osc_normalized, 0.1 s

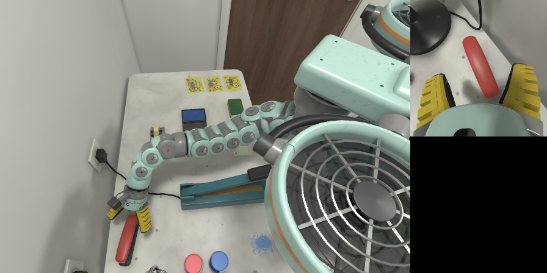R 501 476 94, -23 67 -71, 94 33 0, 77. Camera 241 464 797, 33 -45 -83, -78 -63 3

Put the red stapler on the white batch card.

[-0.001, -0.002, -0.008, 0.000, 0.000, 0.000, -0.74]
